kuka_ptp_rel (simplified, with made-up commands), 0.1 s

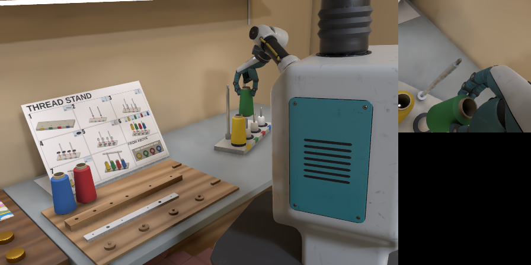R joints 56 61 52 54 -85 -28, 461 -707 202, 0 0 -100, 100 -9 0, 39, tips 15 19 124, 24 73 125, 6 73 125, -10 43 56, -22 42 51. Torso joints 332. Base. Camera -82 506 523, 50 -80 -34, -85 -52 -5

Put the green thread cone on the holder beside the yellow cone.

PTP_REL {A1 -2.40, A2 0.24, A3 0.46, A4 1.43, A5 1.65, A6 0.30}
GRIP(24.0)
